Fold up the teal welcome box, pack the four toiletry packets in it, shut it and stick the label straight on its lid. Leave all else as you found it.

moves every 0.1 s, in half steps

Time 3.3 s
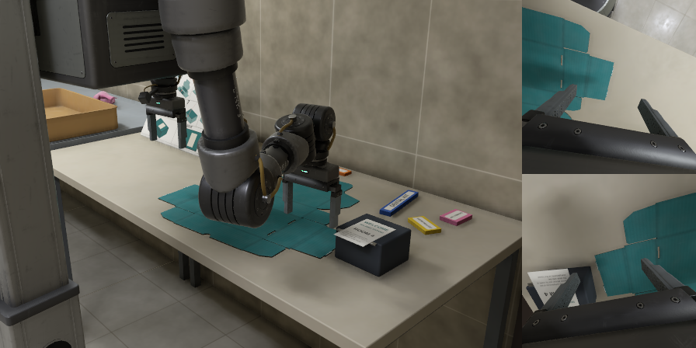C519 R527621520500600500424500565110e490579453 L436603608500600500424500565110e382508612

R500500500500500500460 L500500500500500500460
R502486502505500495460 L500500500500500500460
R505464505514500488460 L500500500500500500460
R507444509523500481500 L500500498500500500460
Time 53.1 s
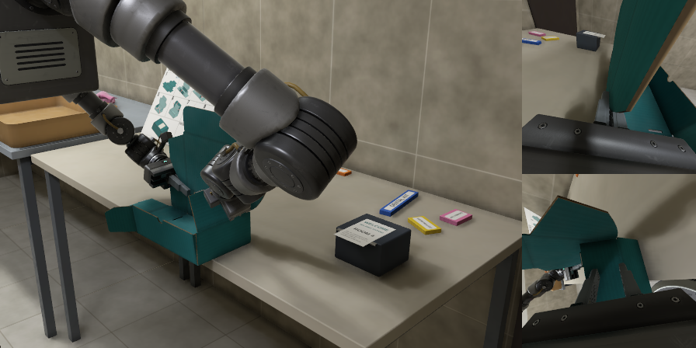C519 R482611520496563578549569447036e514547411 L456624570567530433428505430003e366551605

R504508530470500474500
R504508528470500472500
R504508526470500472500
R503510522470500472500
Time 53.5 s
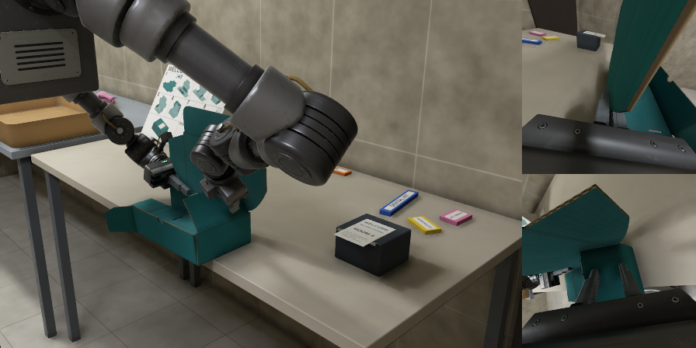C519 R483612525508576564560548436036e516548425 L456624570568530433429505430003e366551605

R505510520470502472500
R506512517468502472500
R508510515470500474500
R508504511481500482500
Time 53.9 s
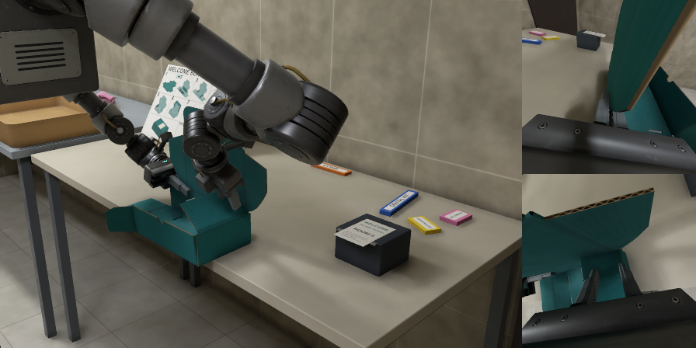C519 R484613528522584550567524430036e517548445 L456624570568530433429505430003e366551605

R505504505491502491500
hold
hold
hold
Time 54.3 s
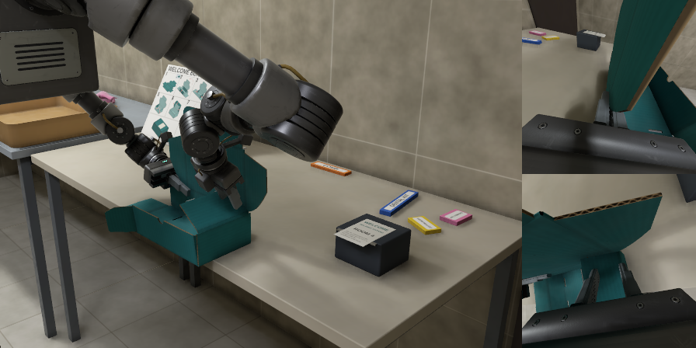C519 R484613529524584548567521429036e515548450 L456624570568530433429505430003e366551605

R512512502488498490520
R525520503477496481500
R529532504475494477500
R523544505479496481500
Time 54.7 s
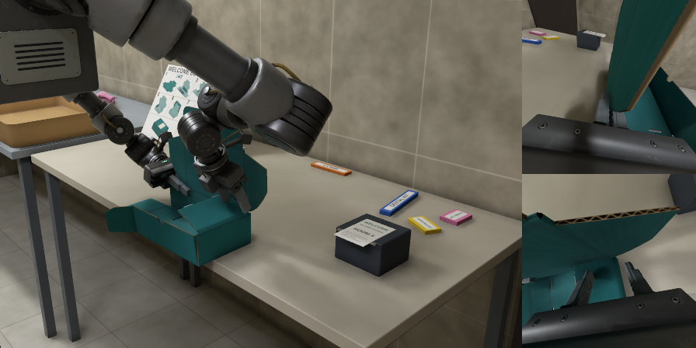C519 R487617529532586539571505430056e513549459 L456624570568530433429504430003e366551605

R512562502
R502574502e494504503
R495578507
R488572514
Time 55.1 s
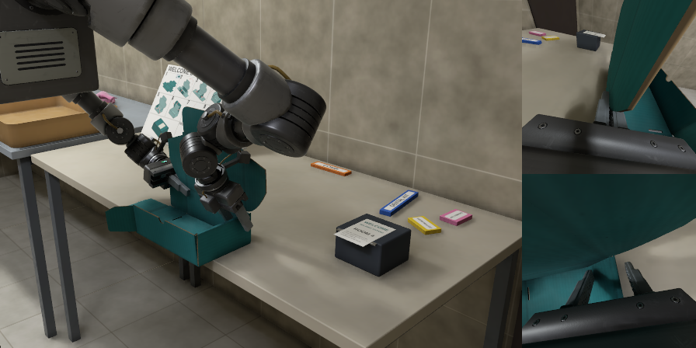C519 R487630531535586536571500429056e511550462 L456624569568530433429505430003e366551605

R488550512 L498504500502502500500
hold
hold
hold
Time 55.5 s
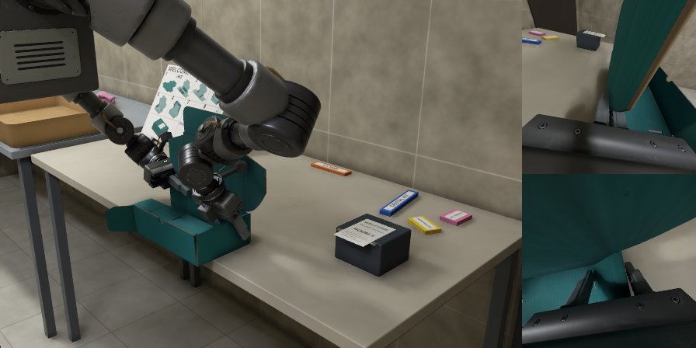C519 R486634532535586536571501430056e510551464 L456624569567530433428504430003e366551605

hold
R504502497498500500460
R505504495498500500460
R511504490498500500460
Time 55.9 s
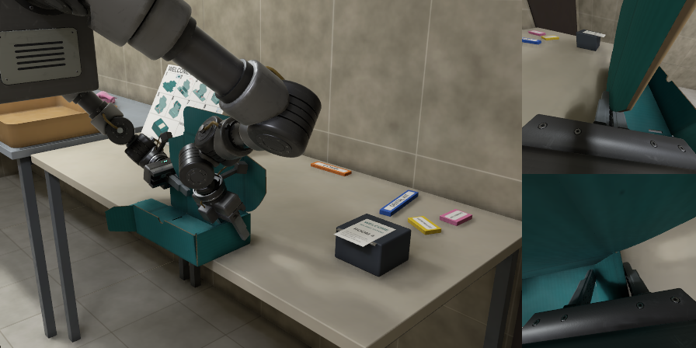C519 R487635531535587536571500430043e510551463 L456624569567530433428504430003e366551605

R516504486500500500460
R512504488500500500464
R511506490
R509508493
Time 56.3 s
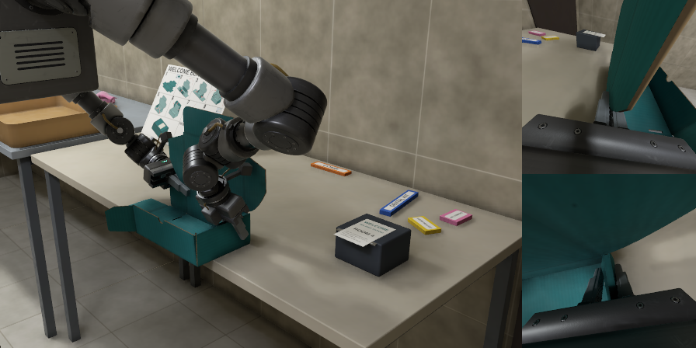C519 R488634530534586537571503430021e512549461 L456624569567530433428505430003e366551605

R509510493
L500504500
hold
hold
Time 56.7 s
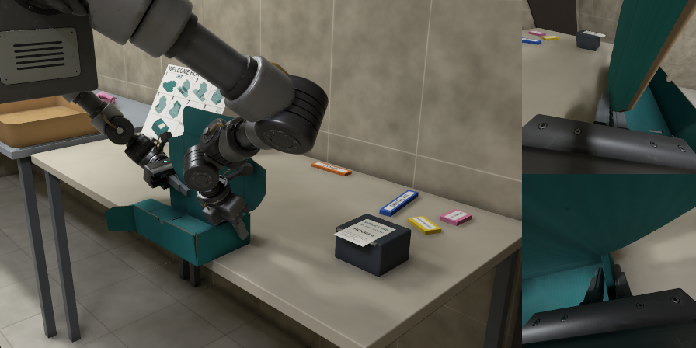C519 R489634529534586537571503430018e512548460 L456624569568530433428505430003e366551605

R505512495495500497505
R505516495
R505522495
R505528495
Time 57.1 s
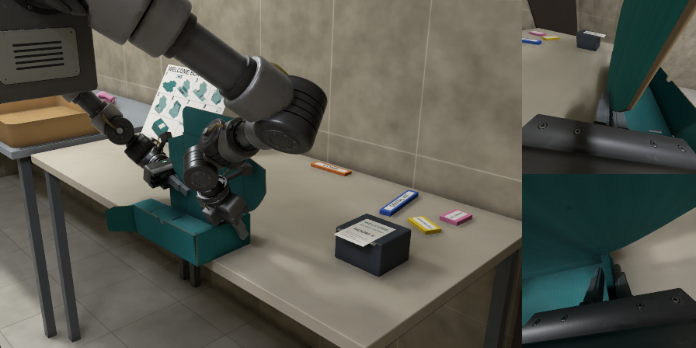C519 R489634529535586537571502430018e512549461 L456624569568530433429505430003e366551604

R505532495
R505536495
R505538495494498501505 L500504500
hold
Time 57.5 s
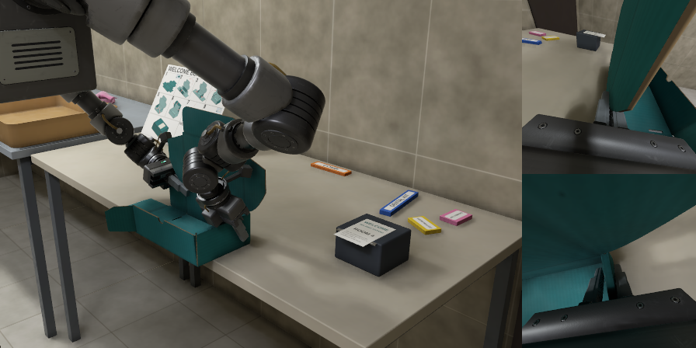C519 R489635529535586537571502429020e512549461 L455624569568530433429505430003e366551604

R507534493496500499500
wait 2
R507534495495500497490
R507536495
hold
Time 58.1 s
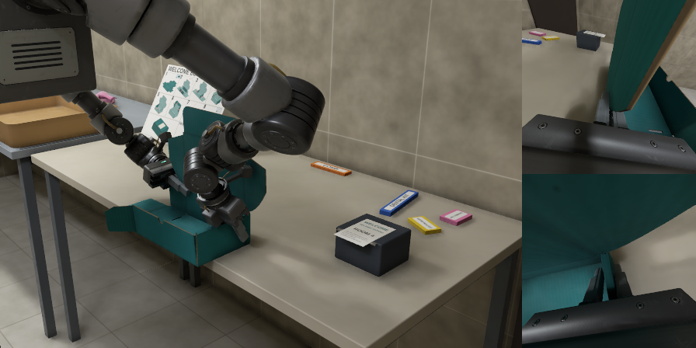C519 R489636529534587537571502429019e512549461 L455624569568530433429505430003e366551604

R507536495
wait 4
R507538495497500496507
hold
hold
R507538495497500496507
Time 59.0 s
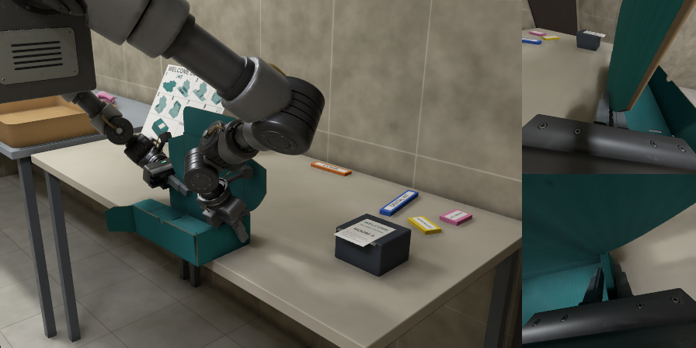C519 R488636529533587536571502429020e512549461 L455624569568530433429505430003e366551604

R507536495
R507534495499500494500
hold
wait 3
R506522497499500494490
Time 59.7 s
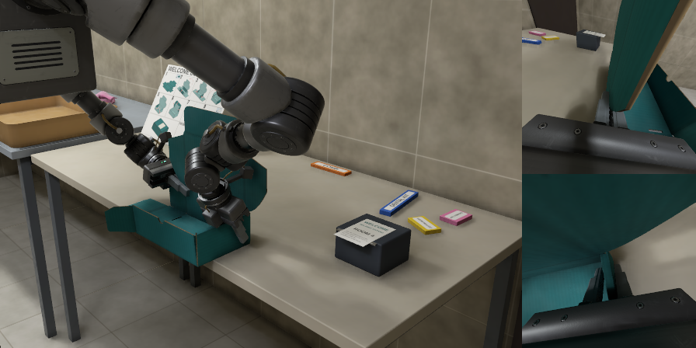C519 R488636529533588535571502430020e511549461 L455624569568530433429505430003e366551604

R504510497
R504498497
R502488498
R500486502503498493491
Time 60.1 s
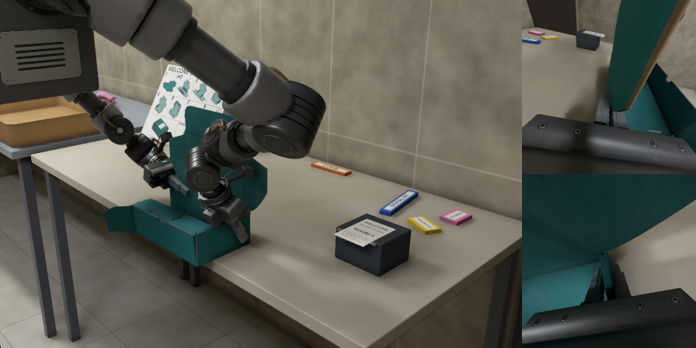C519 R489636528533588534571501429015e511550460 L456624569567530432428504431003e366551605

R501490504503498493493
R501496504503498493494
R501496504503498495495
R499496504503498495495
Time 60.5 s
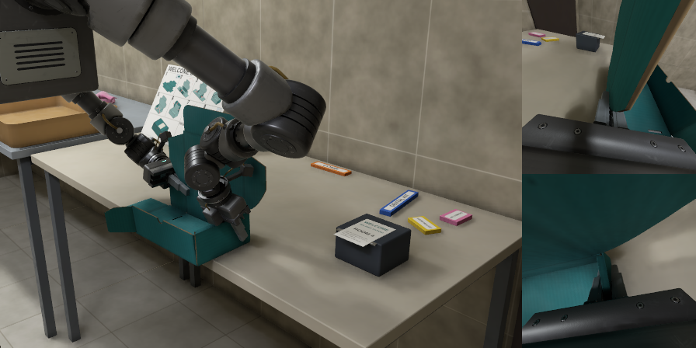C519 R489635528534588534571500429009e511550460 L455624569568529432428505430003e365551605

R499496504503498495495
hold
R499498504
hold
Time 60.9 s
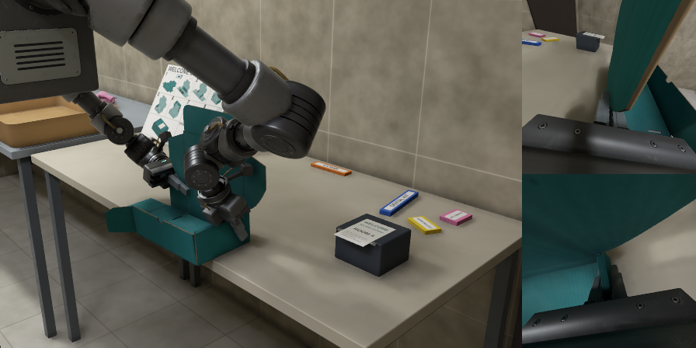C519 R489635528535588534571499429009e511550461 L455624569568529432428505430003e365551605

hold
R499502504506498497505
R499506504
R499510504
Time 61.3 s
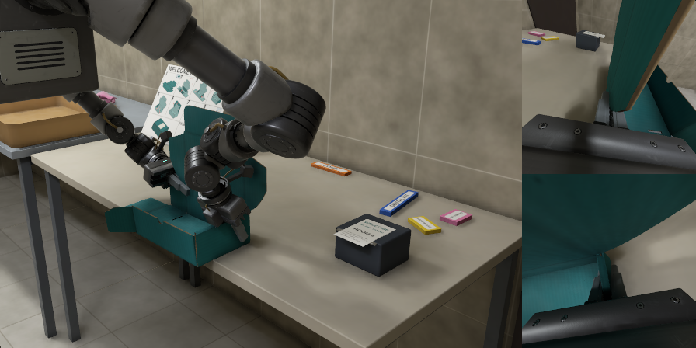C519 R489636528534588534571500429009e511550461 L456624569567530433428504431003e366550605

R499512504
R499516504
R497520505
R496522503
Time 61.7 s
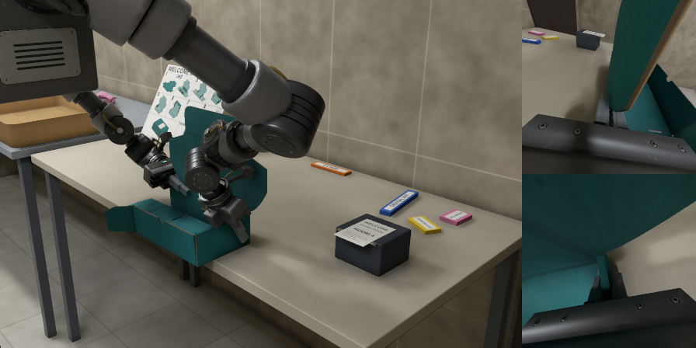C519 R489636528535588534571500429009e511550461 L455624569567530433428504430003e366551605

R496526503504498497500
hold
hold
R496526503
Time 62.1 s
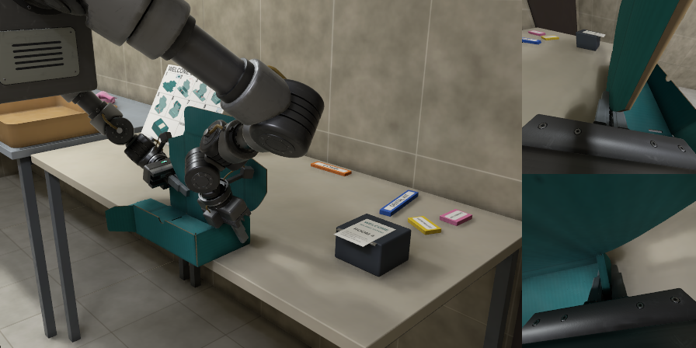C519 R489636528534588534571500429009e511550461 L455624569567530433428505430003e366551604

hold
hold
L503502504500500500500
hold
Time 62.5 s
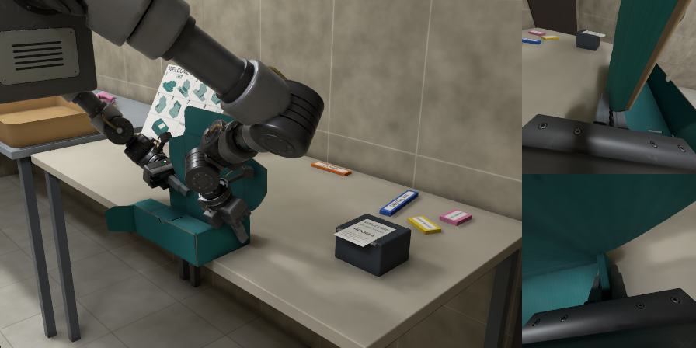C519 R489636528534588534571500429009e511550461 L455624569568530433429504430003e366551605

hold
hold
L503502504500500500500
hold
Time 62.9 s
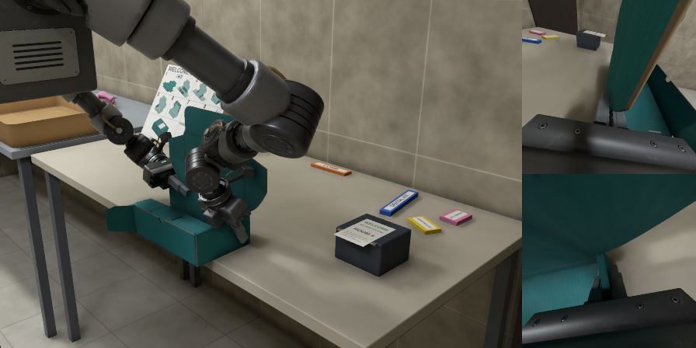C519 R489637528534588534571500429009e511550461 L455624569568530433429504430003e366551605

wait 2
R498522502 L503502504500500500521
R498518502 L499500506502502500500
R498514500 L481494523504504497500
R498510500 L458484544
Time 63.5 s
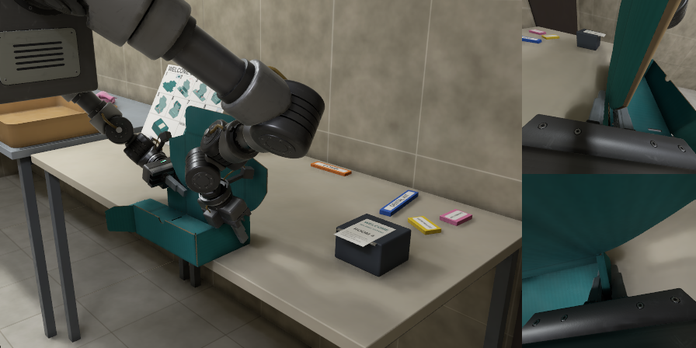C519 R489637528534588534571500429009e511550461 L454624570567531433428504430022e365550605

L440476561
L435470566
L433470566
L438472563
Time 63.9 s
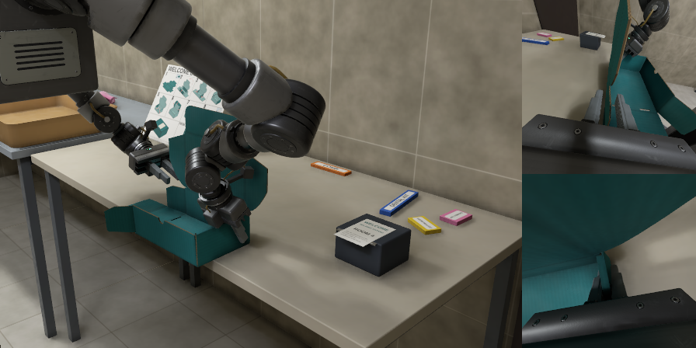C519 R489636528534588534571500430009e511550461 L442619583567531433428505431024e355543611

L460482542
hold
L498500502
hold
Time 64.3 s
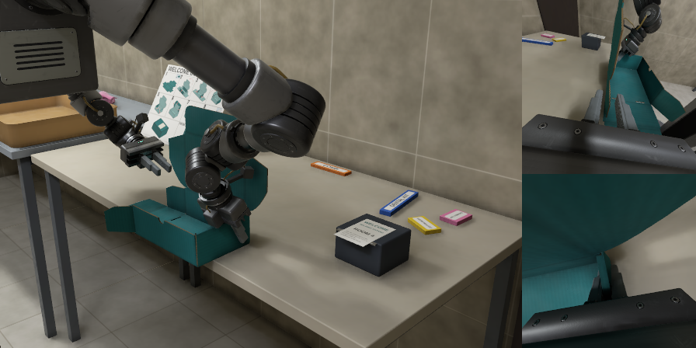C519 R489636528533588534571500430009e511550461 L437616588567531432428505431024e351540613

hold
hold
hold
L502502500
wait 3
L505518523508486517476
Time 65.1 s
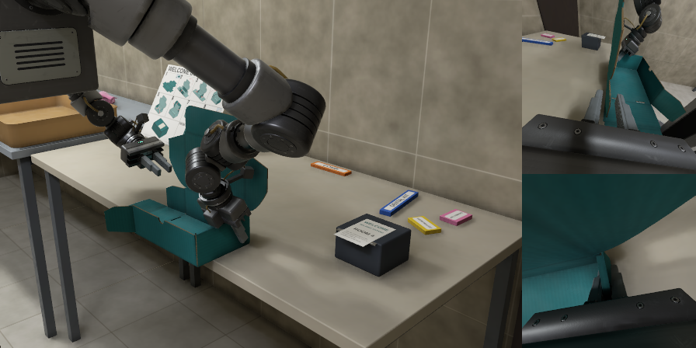C519 R489636528533588534571500430009e511550461 L437617588567531433428505431024e351540613

L508536545515474534500
L512550555520466544500
L516558540525468545500
L526566510529474544500
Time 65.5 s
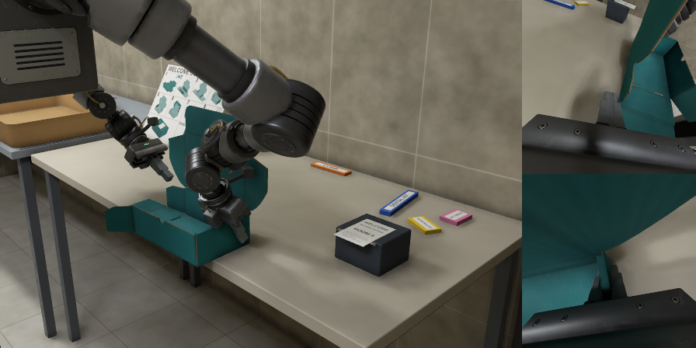C519 R489636528534588534571500430009e511550461 L439626597567558453444498417000e351537615

L538568483530480542500
L544554451522488529500
L537536436516492516500
L503518433513490508500
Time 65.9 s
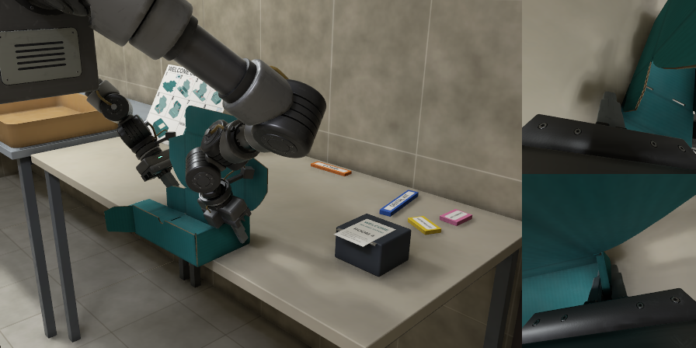C519 R489637528533588534571500430009e511550461 L446636588558574467451500413000e361538614

L471508439515486506500
L455504440517482506500
L465502436521482503500
L482502430521482505500
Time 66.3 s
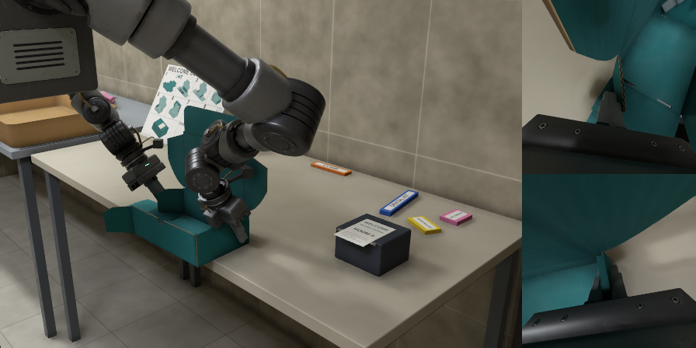C519 R489636529533588535572500431009e511550461 L439636576559579484461510408000e355541612

L502502427521484507500
L524502428517484508500
L541500436515486506500
L557500449512486502500
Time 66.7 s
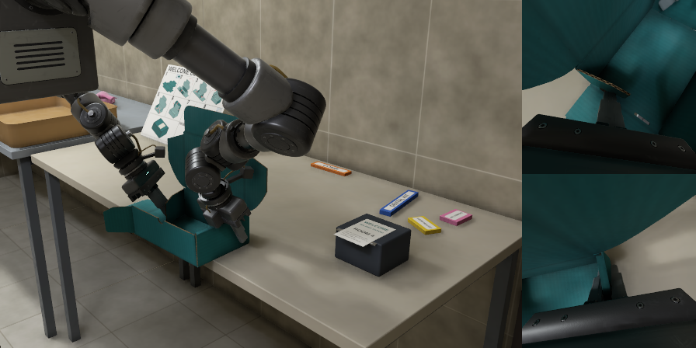C519 R489636528533588534572500430009e511550461 L444636563556583499470519406000e361549607

L564500465512486500500
L564500483510488501500e565518471
L554500494508490501500e553508478
L535500503
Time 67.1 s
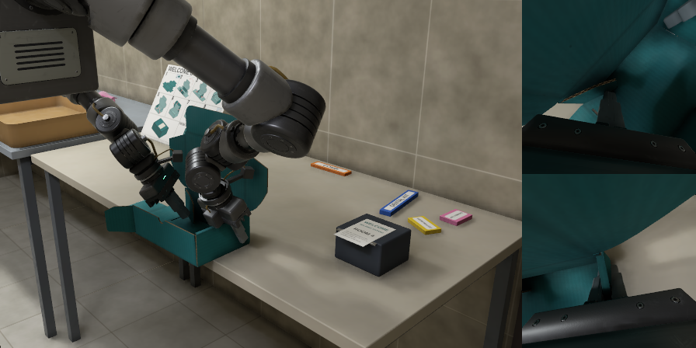C519 R489637528533588534571500430009e511550461 L455636559556583508477525406000e373553601

hold
hold
hold
L502500502
hold
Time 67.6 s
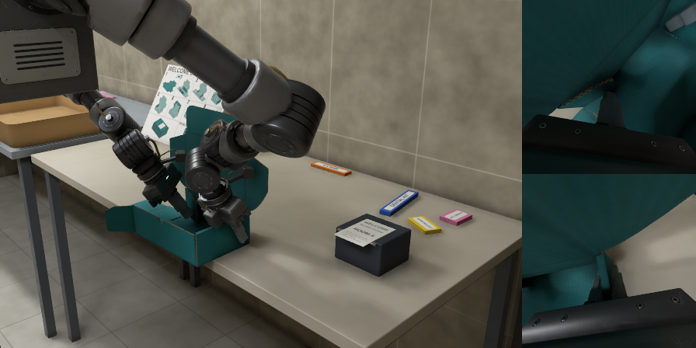C519 R489637528533588534571500430009e511550461 L456636560556583509477525406000e375553600

L480500505498498500500
L443502510496496503500
L416502522491492507500
L414502536482484513500
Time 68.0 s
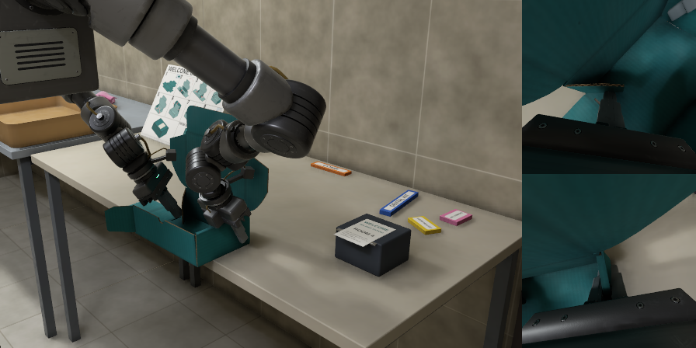C519 R489637528533588534571500430009e511550461 L447636561554584508479522405000e368552603

L415498540474476518500
L401496530471470522500
L387492514471466522500
L379492499473464522500
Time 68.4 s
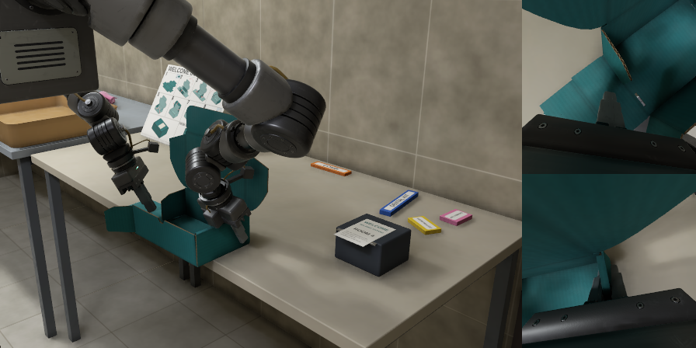C519 R489637528533588534571500430009e511550461 L428635567542591501496503400000e354547609

L382494482475464522500
L388498465478466519500e446490504
R500510500 L395502446482466519500e457502496
L405504429488468516500e467518484
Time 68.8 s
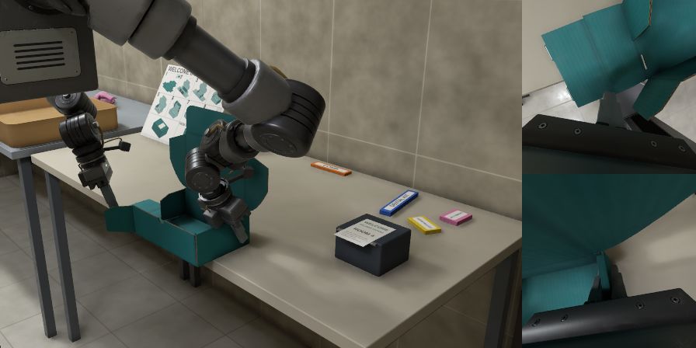C519 R489637528533588534571500430009e511550461 L406634562531595496520490403000e343545610

L429506411492474513500
L455508397493480509500
L498510399495486507500
L540510412497492505500
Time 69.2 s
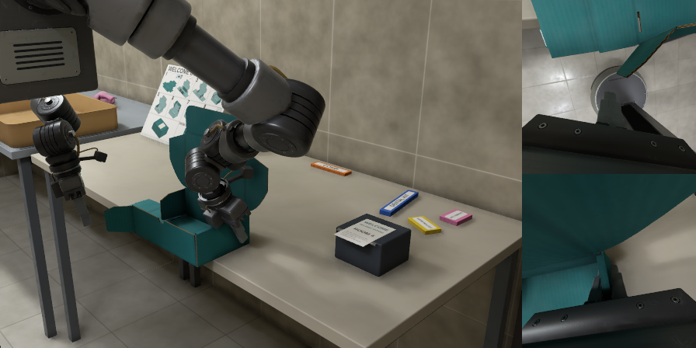C519 R489636528534588534571500430009e511550461 L396636543525597496535487407000e344554603

L573510447498496500500
L584508492498498498500
L566506535496496499500
L535502564493494497500
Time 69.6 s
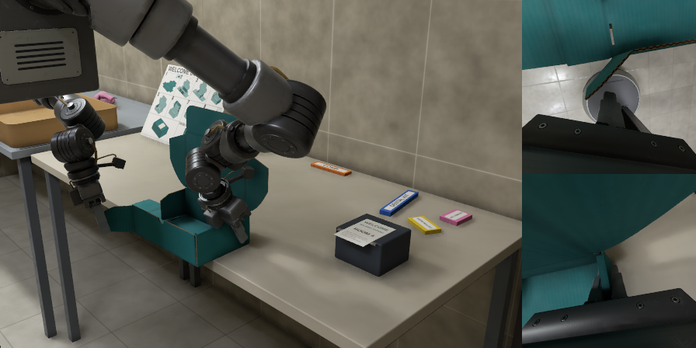C519 R489637528533588534571500430009e511550461 L410637539526597495537485408000e359558599

L517502576491492495500
L521500578491492495500
L540500567493490495500
L559500558496488499500e525478517
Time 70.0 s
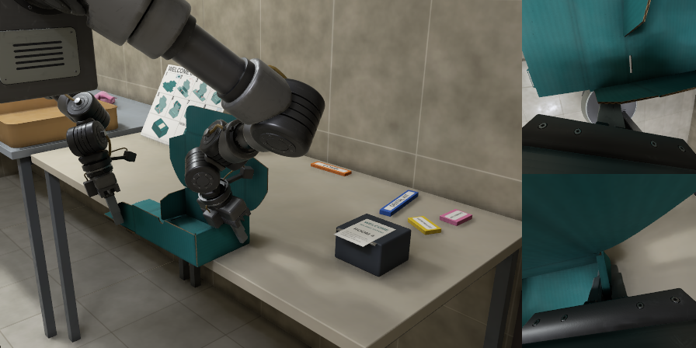C519 R489636528534588534571500430009e511550461 L415637553529595491542479411000e353551605

L568500537496488501500
L577498517496488503500
L578500495495488505500
L575500475493488507500
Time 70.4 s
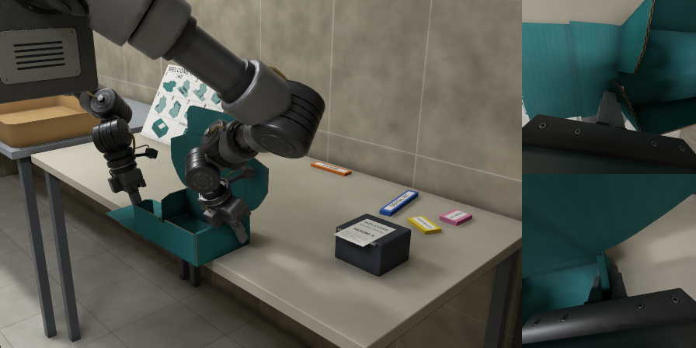C519 R489637528534588534571500429009e511550461 L428637557528596490549477416000e364551605

L563500457491488507500
L546500443491490509500
L528500438491492509500
L512500444491494509500
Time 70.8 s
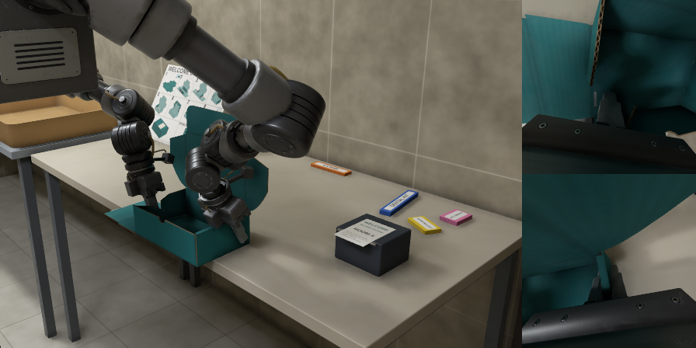C519 R489637528533588534571500430009e511550461 L438637548523596487556475421000e377554599

L502500457
L499500478497498505500
hold
L500500500500500500500
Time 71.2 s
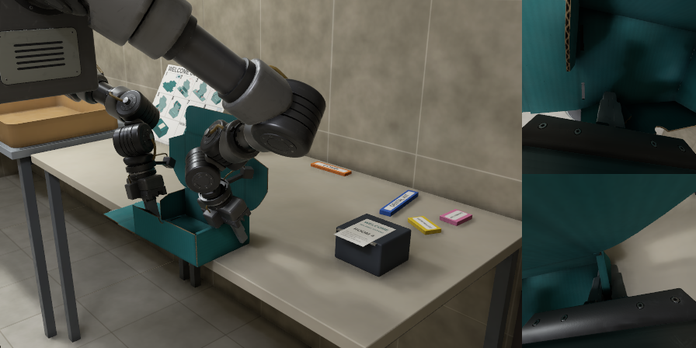C519 R489636528533588534572500430009e511550461 L438637542521597484558475423000e380555596

hold
hold
L493502539500494488500
L485502577499488476500
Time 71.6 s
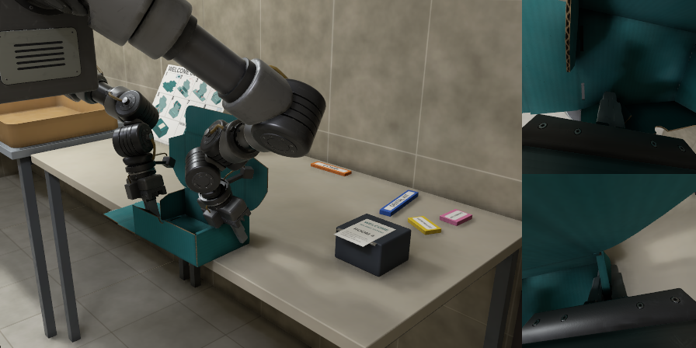C519 R489636528533588534572500430009e511550461 L438637544523596484558474423000e378555597

L464500590497484464500
L446492574494484458500
L428478565488478457500
L420462564480474456500
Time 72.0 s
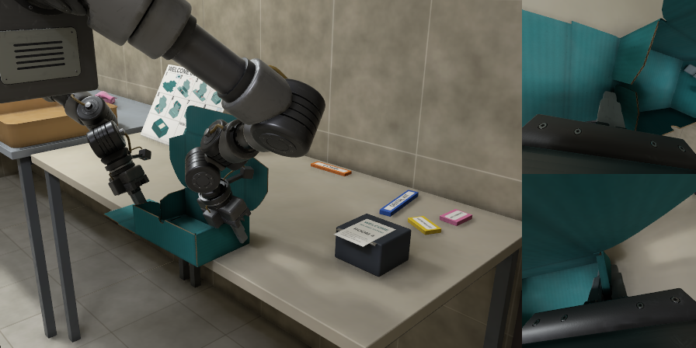C519 R489636528533588534571500430009e511550461 L429636558547587485558457431000e347553604

L413460567476474457500e325446505
L407466570478478459500
L403474570480482460500
L401484569483484462500
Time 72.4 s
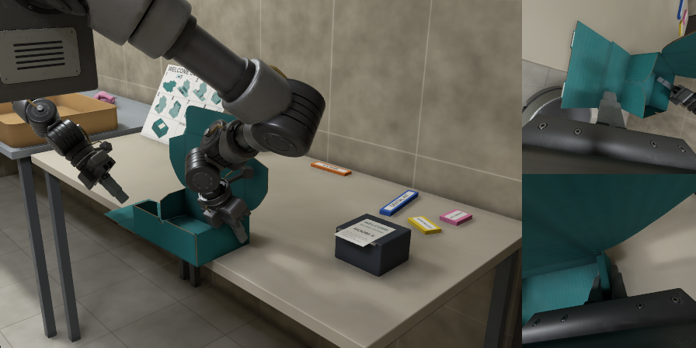C519 R489636528533588534571500430009e511550461 L411629571570569482553433448000e317542604

L404504564484482462500
L412528561487480463500
L428562549493478465500
L450590533498476470500
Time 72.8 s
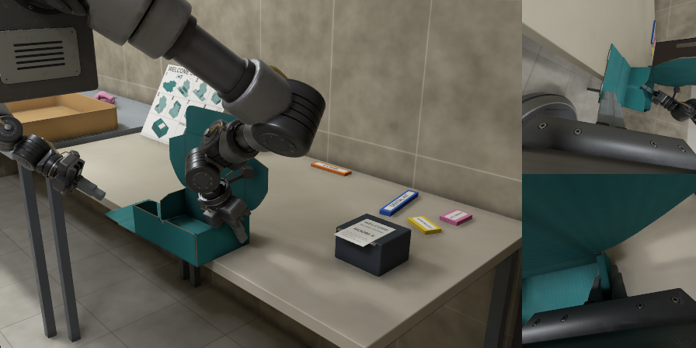C519 R489636528533588534571500430009e511550461 L395634582586549486541418460000e306543597

L479610509501482480500
L501608496501488490500
L511574492
L507534495
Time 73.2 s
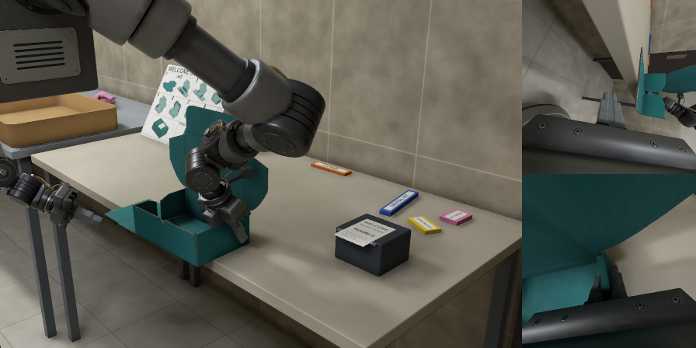C519 R489637528533588534571500430009e511550461 L393653583591541493536414464000e312562583

L502508500
hold
hold
L514502486500500500536
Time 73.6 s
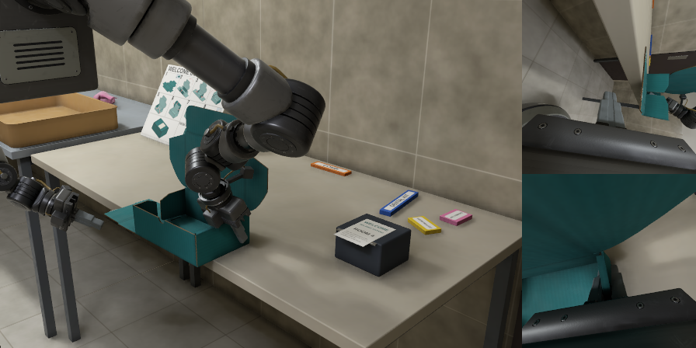C519 R489636528533588534571500430009e511550461 L393654583591541494536414464000e312562582

L526502472
L535500461500498500500
L533494465
L527472474500502502500e499484522
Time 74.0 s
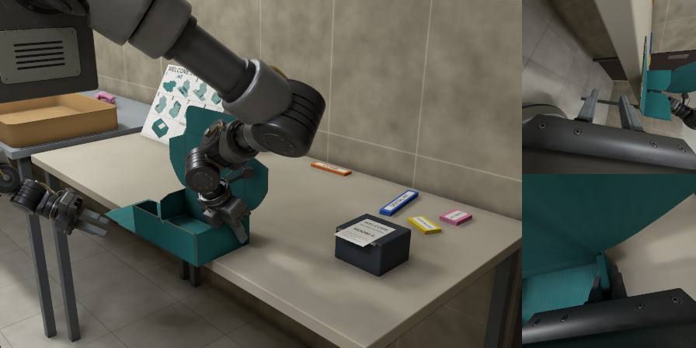C519 R489636528533588534571500430009e511550461 L398653577591541495536414464036e314564581

L518444487498506502500e488458546
L510424499497508505500
L510416501497508505500
L520416499497508505500
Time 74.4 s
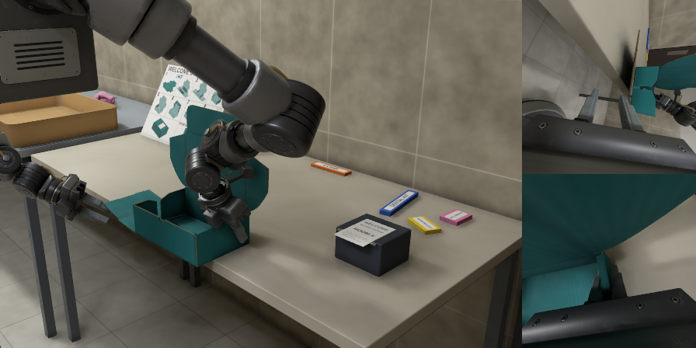C519 R489637528533588534571500430009e511550461 L401641575590543491537415464036e310554590

L532420496496508503500
L544424494498508502500
L549428491499508504500
L557436486501506504500
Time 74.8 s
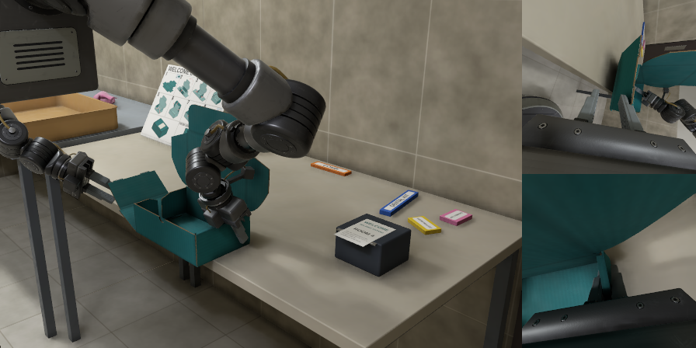C519 R489637528533588534571501429009e511550460 L408626574588545486538415463036e309545598

L560442483501504504500
L566448479503500504500
L569452476505500505500
L575462471507500507500
